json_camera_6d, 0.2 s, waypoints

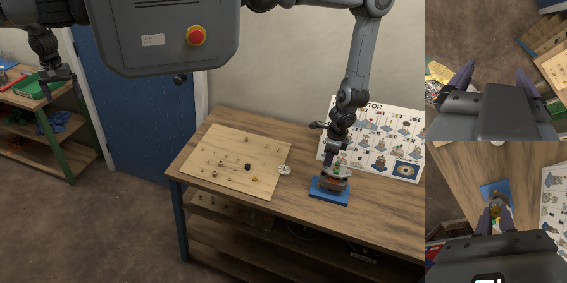R 442 72 1163, 2 75 66, 44 -59 67, 22. L -555 -170 1139, 1 75 66, 98 -15 16, 94. Base. Camera 995, -1 -75 -66
{"right": {"position": [0.442, 0.072, 1.163], "rotation": [-0.895, -0.280, 0.347, 0.445, -0.595, 0.670], "gripper": 0.022}, "left": {"position": [-0.555, -0.170, 1.139], "rotation": [-0.218, -0.638, 0.739, 0.976, -0.154, 0.156], "gripper": 0.094}, "base": [0.000, 0.000, 0.000]}

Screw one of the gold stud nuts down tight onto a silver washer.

{"right": {"position": [0.442, 0.085, 1.175], "rotation": [-0.966, -0.156, 0.205, 0.257, -0.639, 0.725], "gripper": 0.013}, "left": {"position": [-0.555, -0.170, 1.139], "rotation": [-0.218, -0.638, 0.739, 0.976, -0.154, 0.156], "gripper": 0.094}, "base": [0.000, 0.000, 0.000]}
